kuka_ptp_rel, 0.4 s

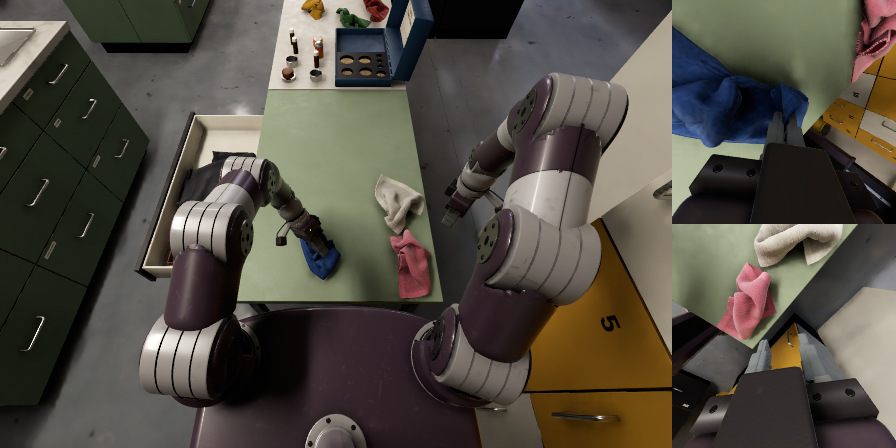R joints 19 34 22 98 0 26 -69, 433 -316 329, 0 0 -100, 77 -64 0, 41. L joints -5 71 30 56 40 55 -68, 404 42 164, -40 -50 -77, -50 -59 64, 7. Torso joints 839. Base. Head 0 60. Camera 10 -1 1025, 50 0 -87, 0 -100 0

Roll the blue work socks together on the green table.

L: PTP_REL {A1 0.09, A2 0.39, A3 -0.25, A4 -0.47, A5 -0.21, A6 0.27, A7 0.22}
L: GRIP(4.7)
